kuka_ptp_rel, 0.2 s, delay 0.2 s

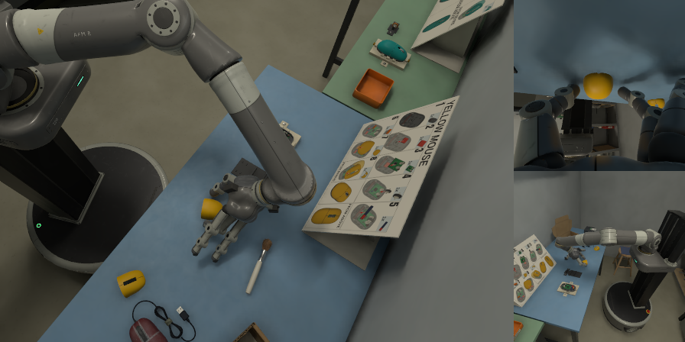R joints -23 76 -54 71 -2 114 17, 554 -90 26, -64 -9 -77, 10 -99 4, 68, tips 0 -47 176, 30 125 157, 0 44 178, -30 125 157. Torso joints 747. Camera 660 -359 861, -2 44 -90, 97 22 9

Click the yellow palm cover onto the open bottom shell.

GRIP(54.0)
SET_thumb({thumb_x 0.0, thumb_y 9.2, thumb_z 0.0})
SET_middle({middle_x 0.0, middle_y -9.9, middle_z -0.3})
